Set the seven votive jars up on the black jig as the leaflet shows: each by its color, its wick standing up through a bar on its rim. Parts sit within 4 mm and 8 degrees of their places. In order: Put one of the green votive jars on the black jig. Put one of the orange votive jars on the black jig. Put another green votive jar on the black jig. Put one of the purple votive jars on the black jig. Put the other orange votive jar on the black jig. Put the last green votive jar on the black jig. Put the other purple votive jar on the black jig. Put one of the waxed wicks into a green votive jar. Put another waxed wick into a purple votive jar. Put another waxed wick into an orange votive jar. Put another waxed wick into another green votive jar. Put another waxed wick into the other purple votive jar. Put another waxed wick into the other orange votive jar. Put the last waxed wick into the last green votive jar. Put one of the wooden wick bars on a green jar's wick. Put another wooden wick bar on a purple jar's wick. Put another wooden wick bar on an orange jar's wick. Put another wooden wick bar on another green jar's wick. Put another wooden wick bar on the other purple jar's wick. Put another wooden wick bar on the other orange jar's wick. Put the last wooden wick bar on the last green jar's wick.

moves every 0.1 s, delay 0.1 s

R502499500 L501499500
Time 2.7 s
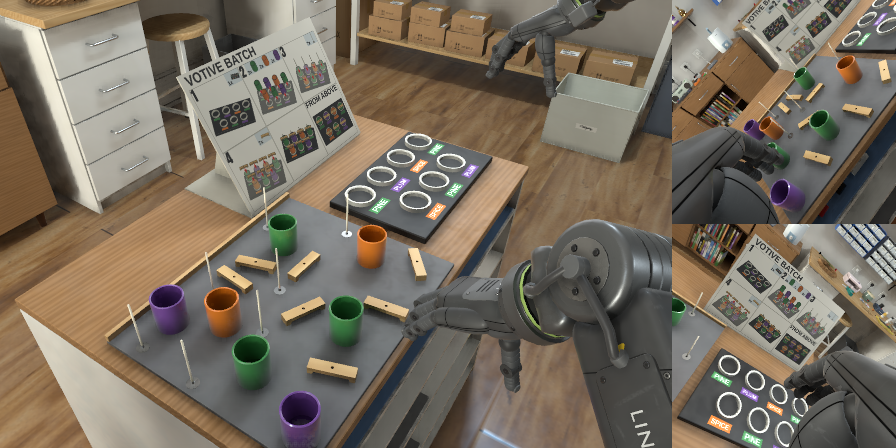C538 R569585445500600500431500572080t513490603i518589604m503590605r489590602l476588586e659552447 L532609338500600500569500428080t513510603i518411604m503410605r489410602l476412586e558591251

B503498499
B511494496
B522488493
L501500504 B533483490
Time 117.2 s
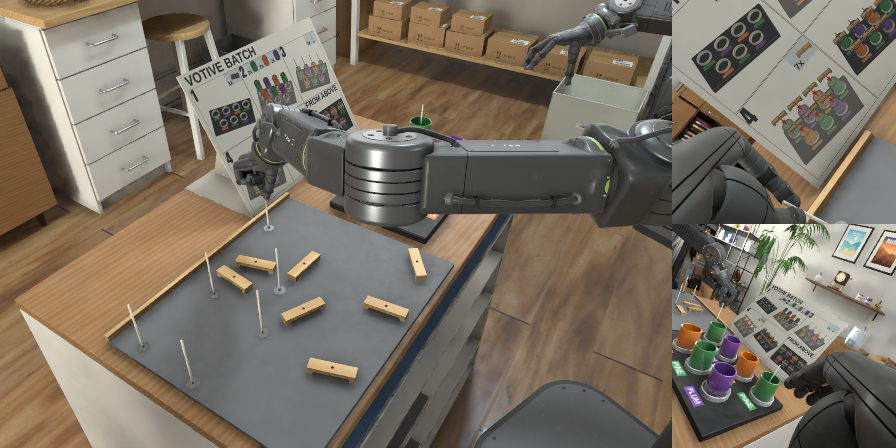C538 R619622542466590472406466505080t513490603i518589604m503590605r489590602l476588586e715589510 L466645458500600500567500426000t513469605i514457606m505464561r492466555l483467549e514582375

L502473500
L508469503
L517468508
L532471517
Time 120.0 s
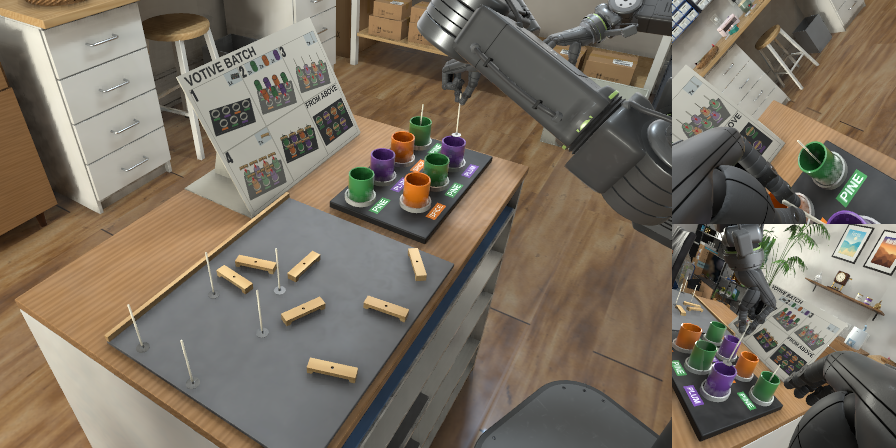C538 R619622542466590472406466505080t513490603i518589604m503590605r489590602l476588586e715589510 L564625515499600500567500426000t513469605i514457606m505464561r492466555l483467549e542559435

hold
hold
hold
L499500498
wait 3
L499503498
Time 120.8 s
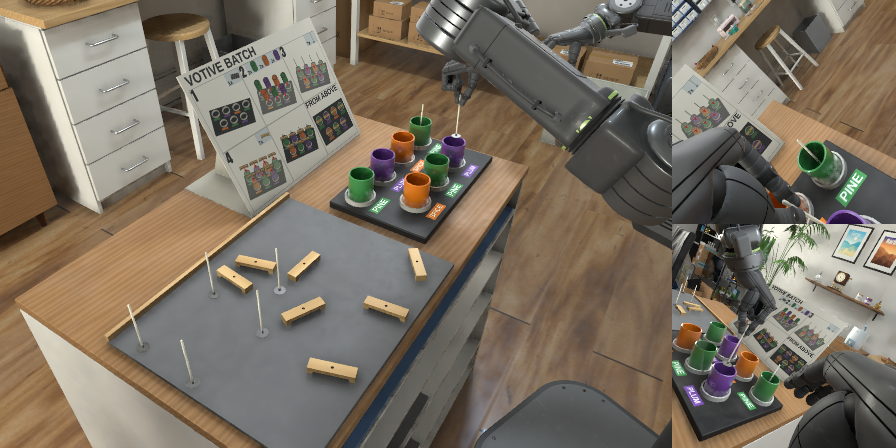C538 R619622542466590472406466505080t513490603i518589604m503590605r489590602l476588586e715589510 L564625515499600500567500426000t513469605i514457606m505464561r492466555l483467549e541559435

L498509498500500499500
L497519498
L497527498
L498530498
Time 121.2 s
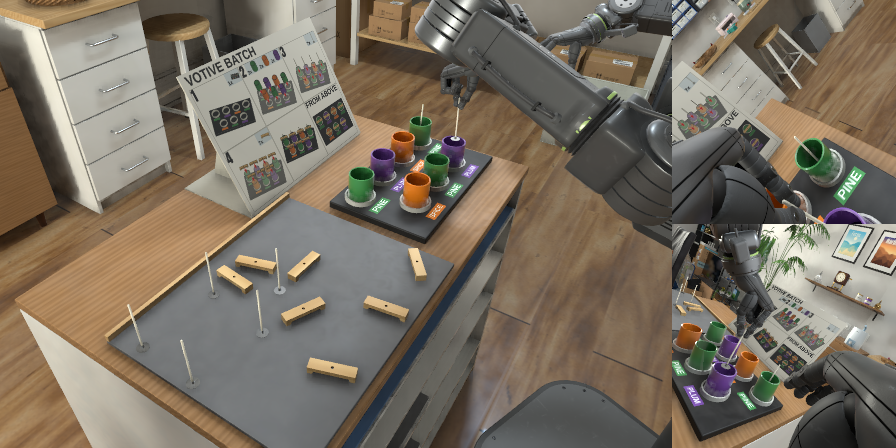C538 R619622542466590472406466505080t513490603i518589604m503590605r489590602l476588586e715589510 L564628515500600500567500426000t513469605i514457606m505464561r492466555l483467549e541561435

L500529498e501515507
L500524498e502512507
L500519499
L500513499
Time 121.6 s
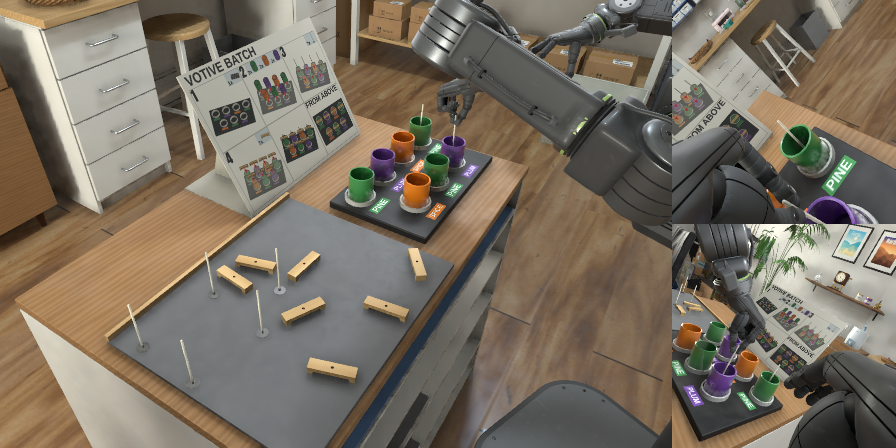C538 R619622542466590472406466505080t513490603i518589604m503590605r489590602l476588586e715589510 L564638515500600500567500426000t512469605i514457606m505464561r492466555l483467549e541566437

L500508499
L500504498
hold
hold
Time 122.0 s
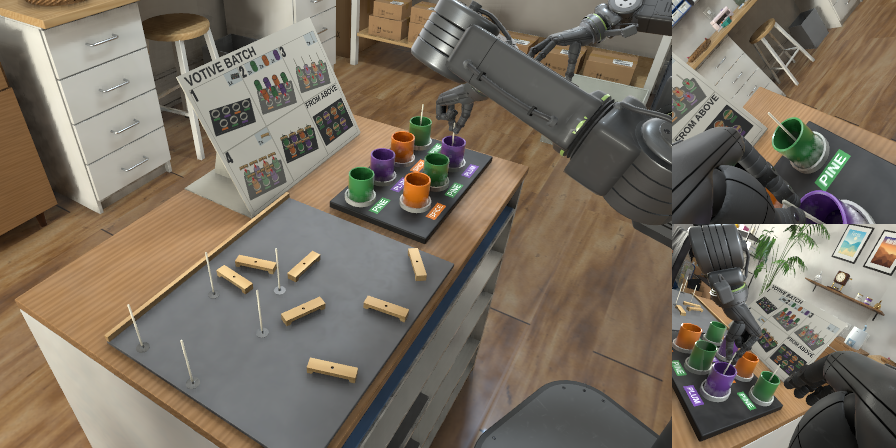C538 R619622542466590472406466505080t513490603i518589604m503590605r489590602l476588586e715589510 L564642515500600500567500426000t512469605i514457606m505464561r492466555l483467549e541568438

hold
Lt501499500
Lt500501500i500499500
hold
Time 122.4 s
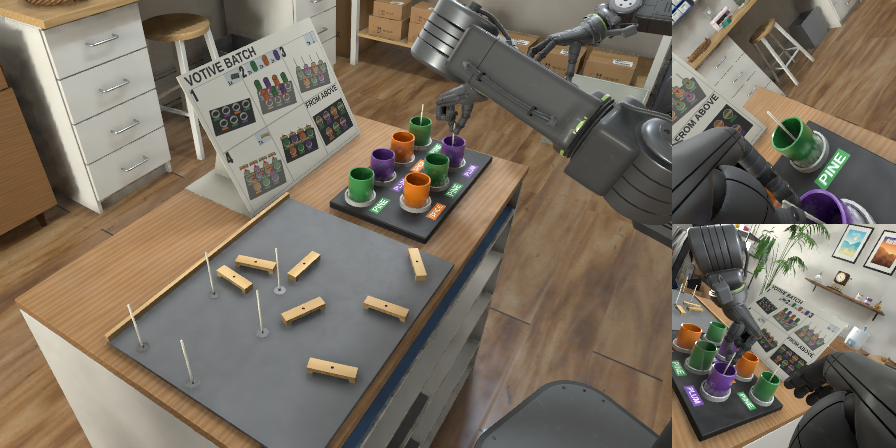C538 R619622542466590472406466505080t513490603i518589604m503590605r489590602l476588586e715589510 L564642515500600500567500426000t513470605i514457606m505464561r492466555l483467549e541568438

Lt500501500i500497501
Lt500501500i499496501
Lt500502500i499495501
Lt500508500i498487501m500500501
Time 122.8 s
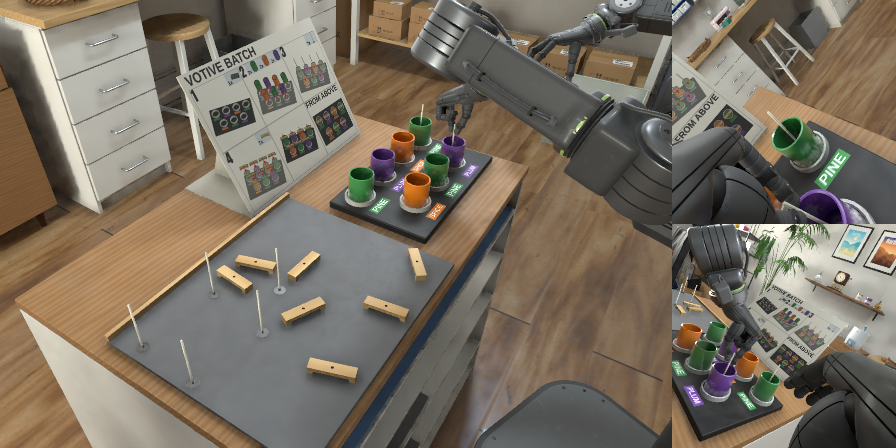C538 R619622542466590472406466505080t513490603i518589604m503590605r489590602l476588586e715589510 L564642515500600500567500426000t512472605i514455606m505464561r492466555l483467549e541568438

Lt500513500i499484500r500500501l500500501
Lt500512500i499482500
Lt500506499
Li499496499
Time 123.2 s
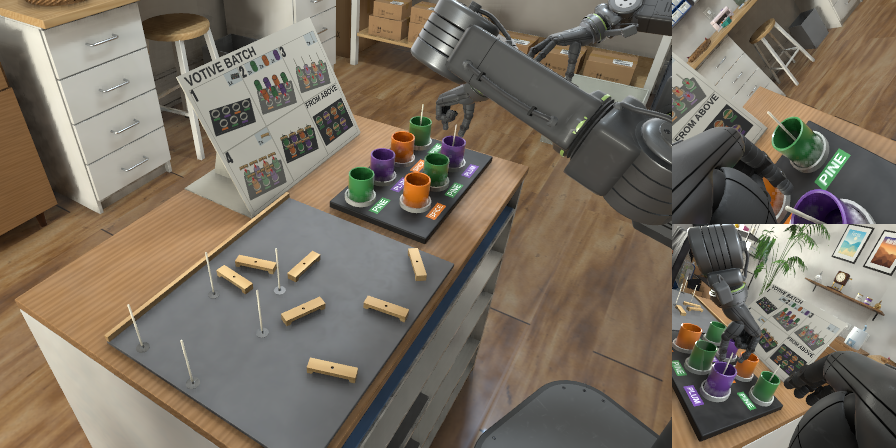C538 R619622542466590472406466505080t513490603i518589604m503590605r489590602l476588586e715589510 L564642515500600500567500426020t512484605i513439607m505464562r492466555l482467550e541568438

Li500500499
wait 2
L500497499
L500492499
L500484499500500501500
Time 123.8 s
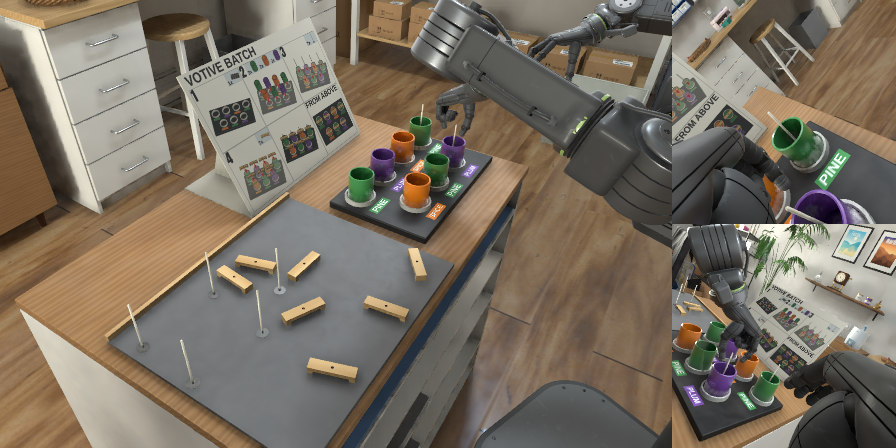C538 R619622542466590471406466505080t513490603i518589604m503590605r489590602l476588586e715589510 L564641515500600500567500426021t512484604i513437606m505464562r492466555l482467550e541568438

L499475498
L495472492
L486475482e488483480
L475482470e479484469
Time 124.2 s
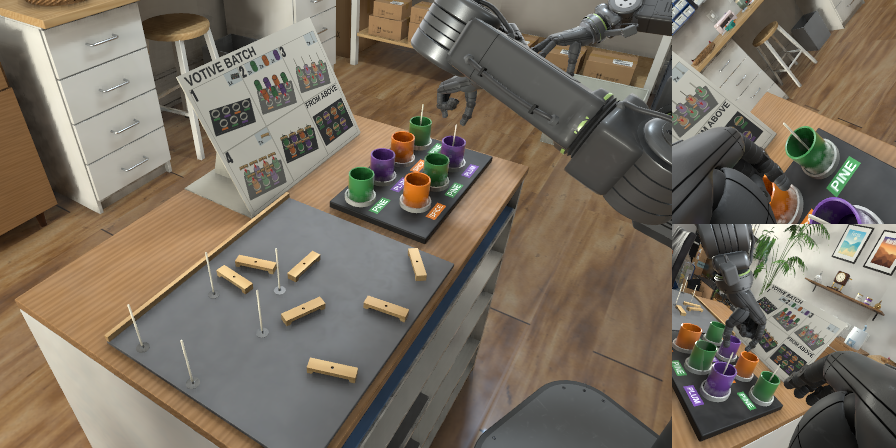C538 R619622542466590471406466505080t513490603i518589604m503590605r489590602l476588586e715589510 L563634514499600500567500426021t512484604i513437606m505464562r492466555l482467550e540564436

L465487459e471487458
L458491451e467491450
L455493446e466495443
L453495444e468498438
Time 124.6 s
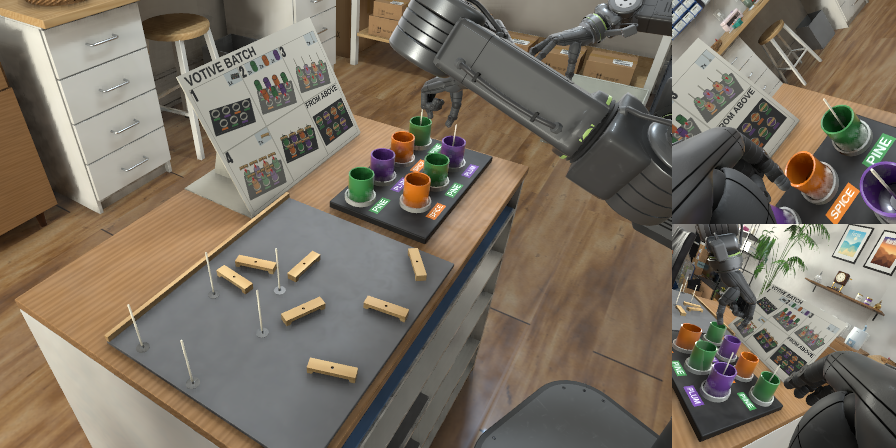C538 R619622542466590471406466505080t513490603i518589604m503590605r489590602l476588586e715589510 L551629501499600500567501426021t512484604i513437606m505464562r492466555l482467550e531559424

L453497444e472502436
L453499444e476505433
L453499445e478516430
L453500444e482523427
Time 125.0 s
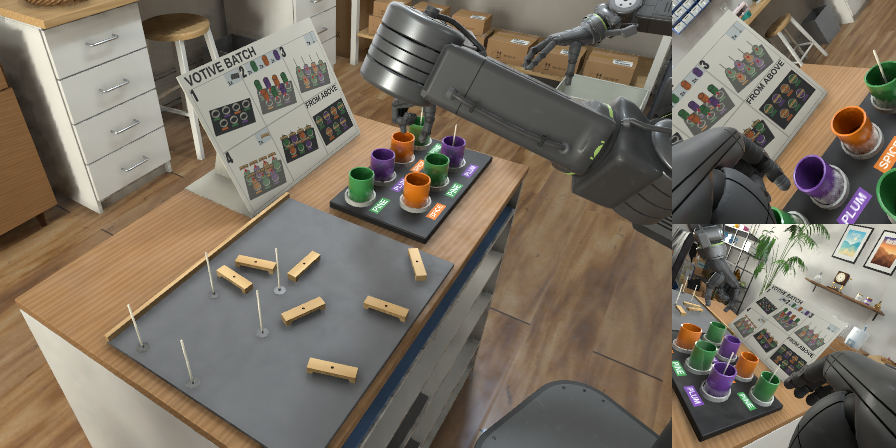C538 R619622542466590471406466505080t513490603i518589604m503590605r489590602l476588586e715589510 L535628483499600500567501426021t512484604i513437606m505464562r492466555l482467550e521559402

L453500444
L453501444500500500500e494532427
L453501445
L453502444
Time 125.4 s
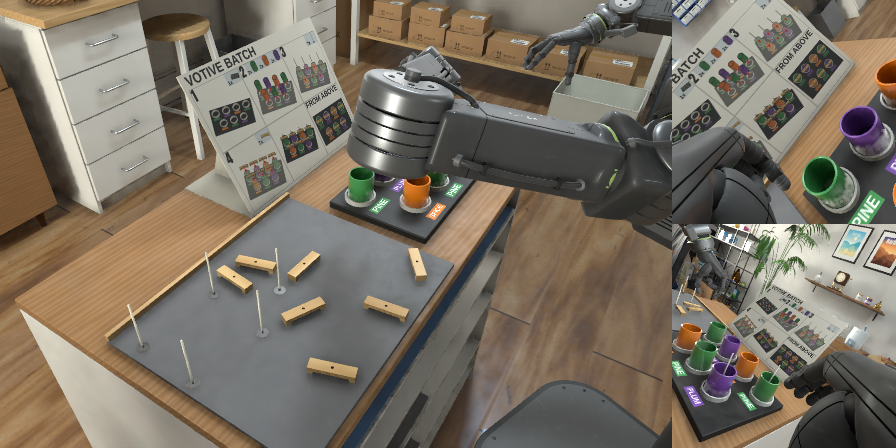C538 R619622542466590471406466505080t513490603i518589604m503590605r489590602l476588586e715589510 L519628464500600501567501426021t512484604i513437606m505464562r492466555l482467550e516568377

L453502445499500500500
L453502445
L454503445
L454504445
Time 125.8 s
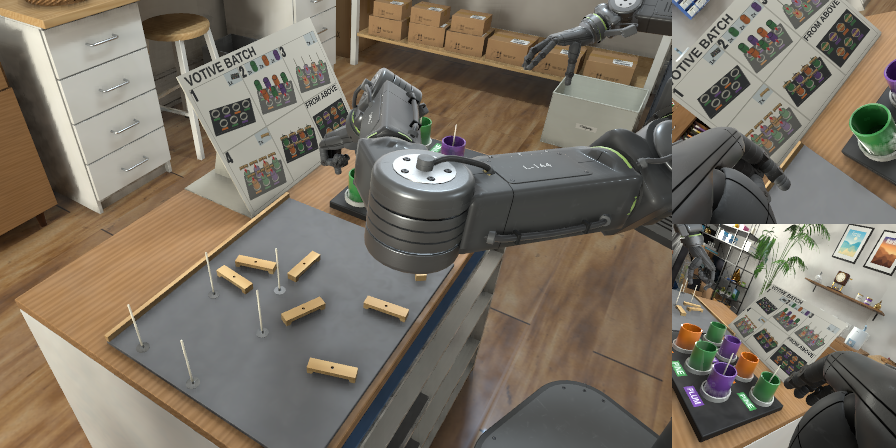C538 R619622542466590472406466505080t513490603i518589604m503590605r489590602l476588586e715589510 L503629446500600500567500425021t512484604i513437606m505464562r492466555l482467550e519579355

L454505445
L455506447
L457508449
L462510455e515518482
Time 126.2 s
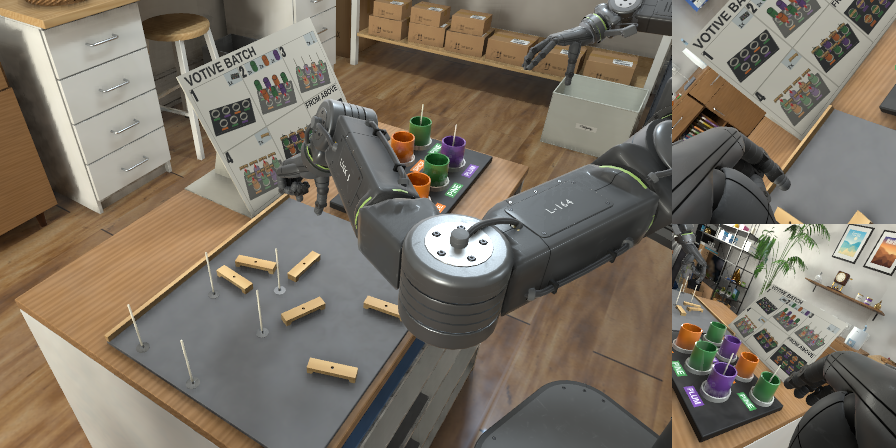C538 R619622542466590472406466505080t513490603i518589604m503590605r489590602l476588586e715589510 L487631428500600501567500425021t512484604i513437606m505464562r492466555l482467550e526587340

L470513463e511515487
L479513474e507509492
L488512484
L494508492
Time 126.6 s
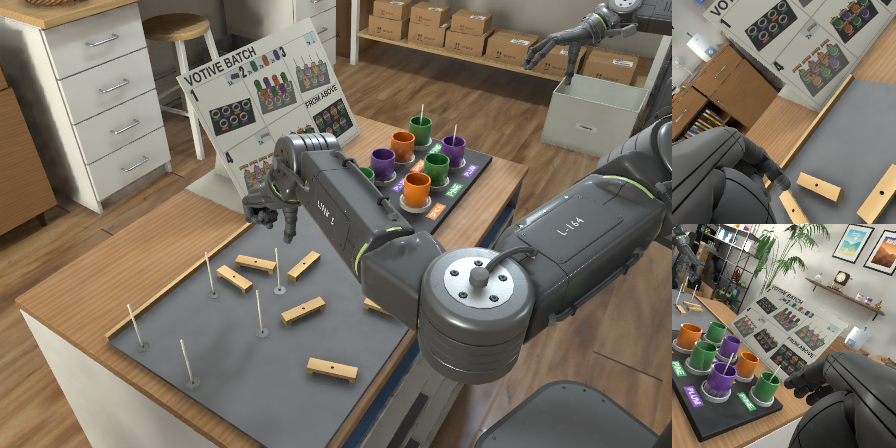C538 R619622542466590472406466505080t513490603i518589604m503590605r489590602l476588586e715589511 L477635417500600500567500425021t512484604i513437606m505464562r492466555l482467550e530592335

hold
L500501499
hold
hold
hold
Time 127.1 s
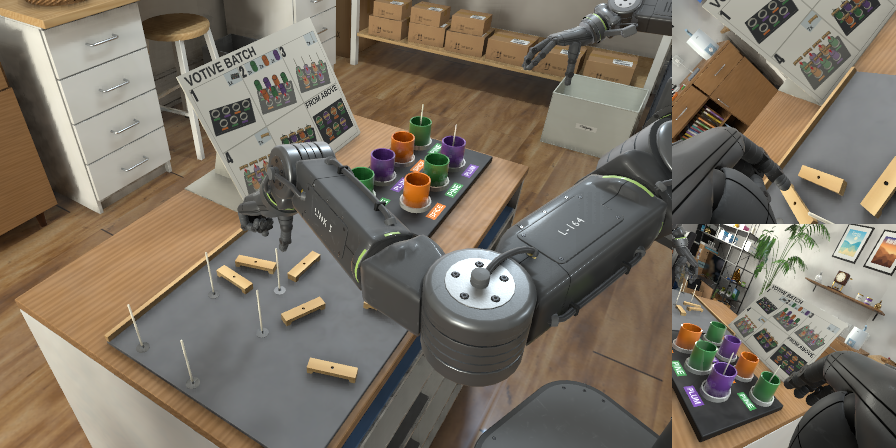C538 R619622542466590472406466505080t513490603i518589604m503590605r489590602l476588586e714589511 L476637415500600500567500426021t512484604i513437606m505464562r492466555l482467550e531593334

hold
hold
L502499500
hold
hold
L501499500
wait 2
L501505499t500495501i500505500
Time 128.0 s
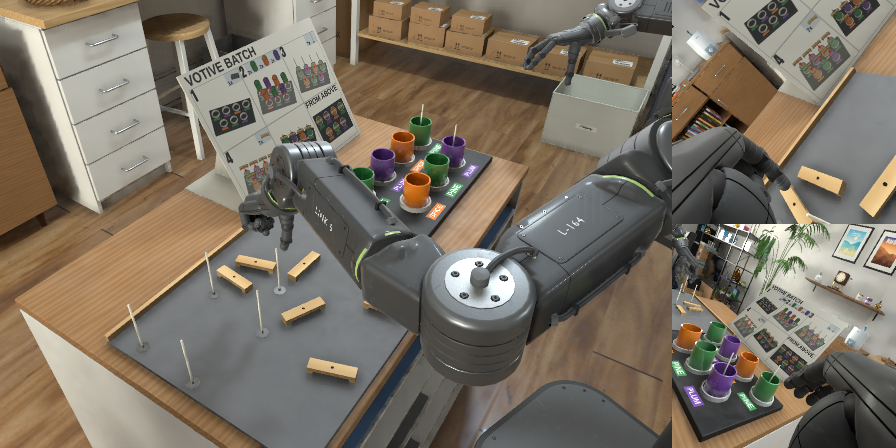C538 R619622542466590472406466505080t513490603i518589604m503590605r489590602l476588586e715589511 L476637416500600500567500426021t512484604i513437606m505464562r492466555l482467550e531592334

L501511499t500490501
L501517499t500496500i500506500
L501520499t500495500i500506500
L501517500t500499499i500502499
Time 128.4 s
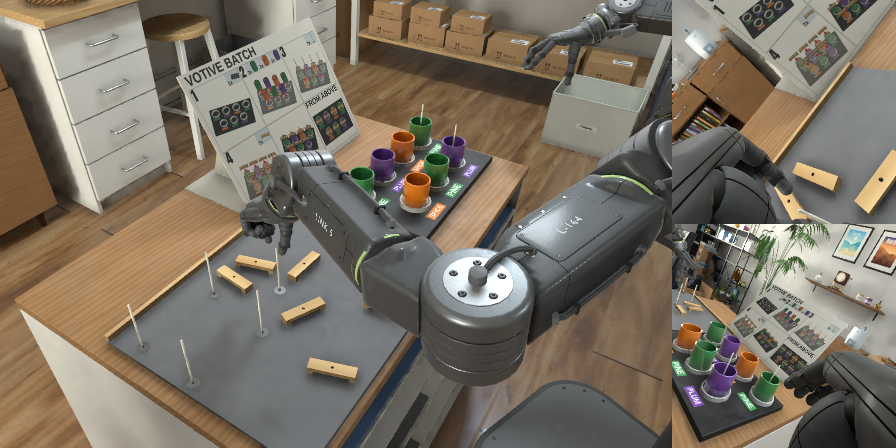C538 R619622542466590472406466505080t513490603i518589604m503590605r489590602l476588586e714589511 L476641416500600500567500426012t513478605i513443606m505464562r492466555l482467550e531592334

L501513499t500498499i500501499r500500499l500500499
Lt500500499i500501500r499500500l500501500
Li500502500l500500499
Lm500500499r500500499
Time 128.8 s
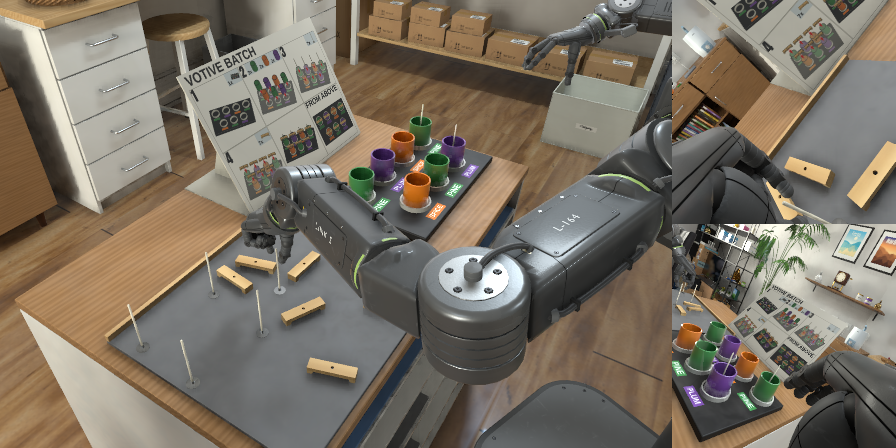C538 R619622542466590472406466505080t513490603i518589604m503590605r489590602l476588586e714589511 L476645416500600500567500426009t513476604i513446605m505464562r492466555l482467550e531592335

Lt500500501
hold
L501499500
Lt500496500i500503500m500500501r500500501l500500501
Lt500495500
Lt500495500i500503501
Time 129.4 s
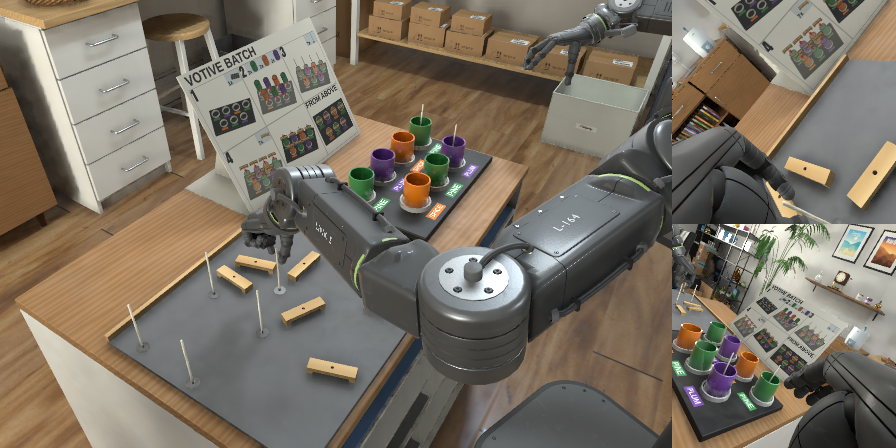C538 R619622542466590472406466505080t513490603i518589604m503590605r489590602l476588586e715589511 L476645416500600500567500426006t513474605i513448605m505464561r492466555l482467549e531592335

Lt500495500i500503501
Lt500495500i500505500
Lt500495500i501507500
Lt500495500i501506499
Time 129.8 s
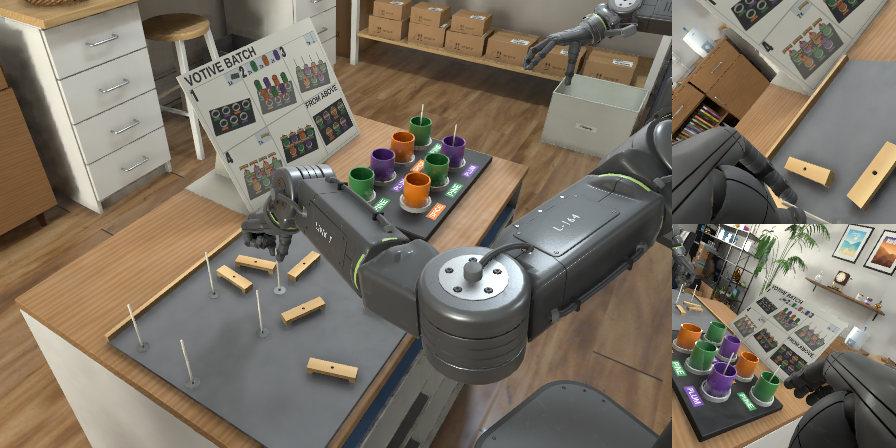C538 R619622542466590472406466505080t513490603i518589604m503590605r489590602l476588586e714589511 L476645416500600500567500426000t513468605i513453606m505464562r492466555l482467550e530592335

Lt500498499i500503499
hold
Li500501499m500500499r500500499l500500499
hold
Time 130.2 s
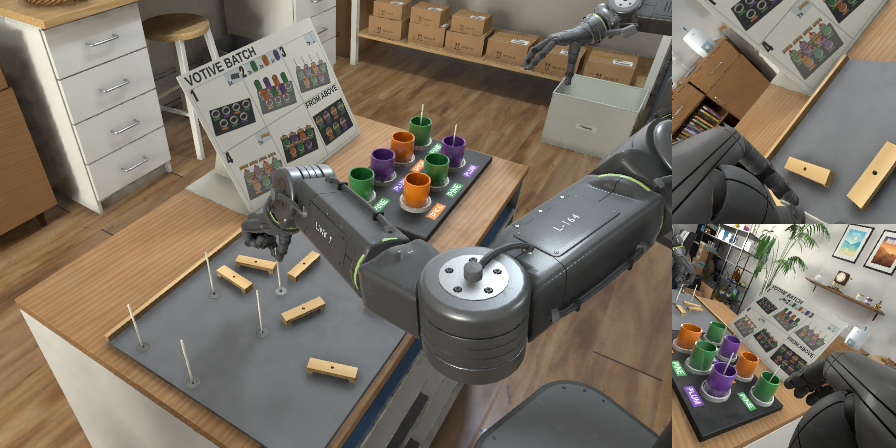C538 R619622542466590472406466505080t513490603i518589604m503590605r489590602l476588586e714589511 L476645416500600500567500426000t513468604i514455606m505464562r492466555l482467550e530592335

hold
hold
L501496499
L501490499
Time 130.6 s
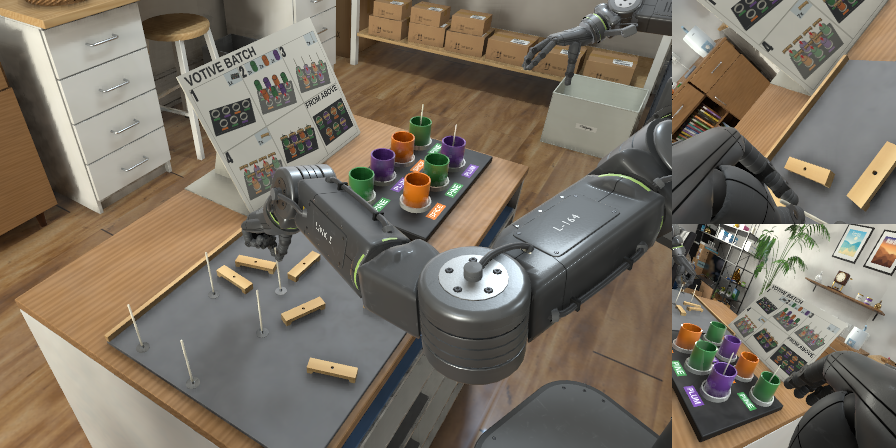C538 R619622542466590472406466505080t513490603i518589604m503590605r489590602l476588586e714589511 L476645416500600500567500426000t513467604i514454605m505464561r492466554l482467549e530592335

L501481500
L502472502
L506469508
L512468518
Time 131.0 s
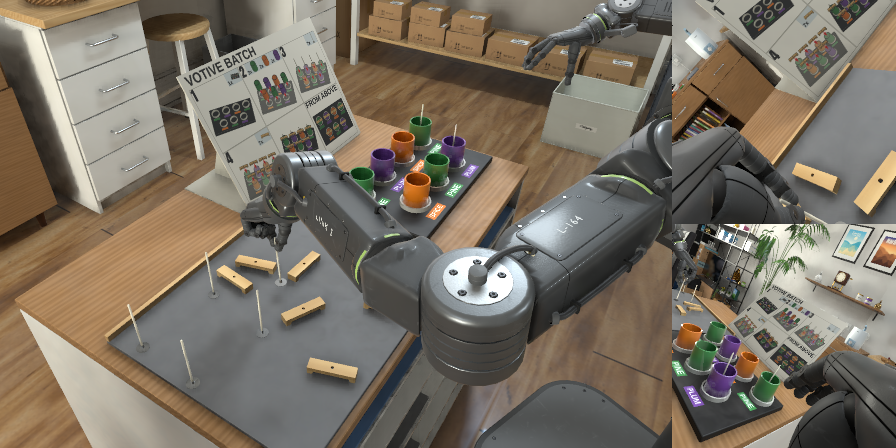C538 R619622542466590472406466505080t513490603i518589604m503590605r489590602l476588586e715589511 L476639416500600500567500426000t513467604i514454605m505464561r492466554l482467549e531592334

L520472533
L527476546
L533482555
L535486560
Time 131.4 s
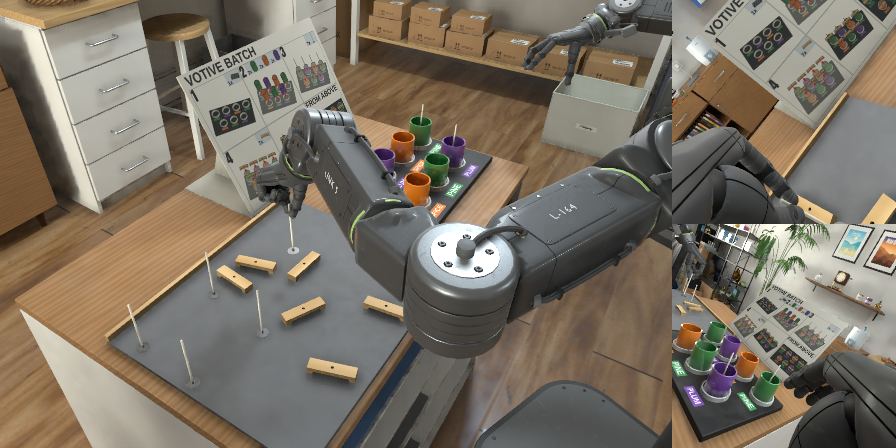C538 R619622542466590472406466505080t513490603i518589604m503590605r489590602l476588586e714589511 L483630427500600500567500426000t513467604i514454605m505464561r492466554l482467549e527588339

L536489561
L537492561
L537493561
L537495561e485475559
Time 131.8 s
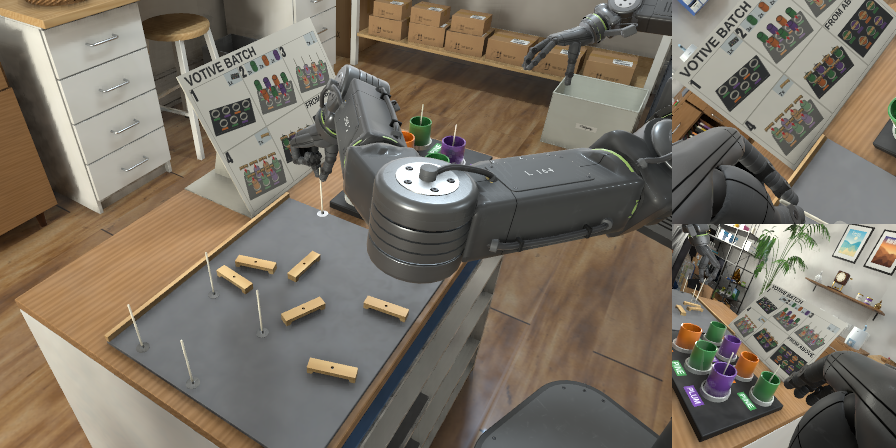C538 R619622542466590472406466505080t513490603i518589604m503590605r489590602l476588586e715589511 L495626448500600499567500426000t513467604i514454605m505464561r492466554l482467549e520580353

L537496562e489475563
L537497561e493479564
L537497561e498481567
L537498561e503484569
